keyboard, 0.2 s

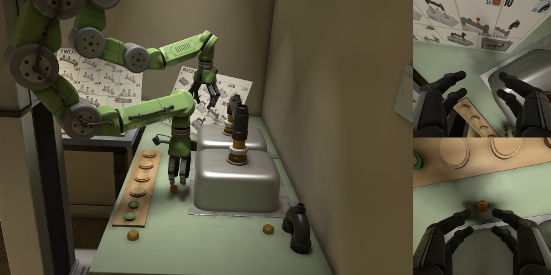R -59 581 1042, 0 100 0, 13 0 99, 35, tips 19 -26 147, 18 26 146, -18 26 146, -18 -25 146. L 11 452 1459, 0 100 0, 84 0 -54, 58, tips 19 37 146, 18 -37 146, -18 -37 147, -18 37 147. Base. Camera 637, 2 38 92, 100 -5 0

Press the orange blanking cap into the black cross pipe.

R> f1 L> x1
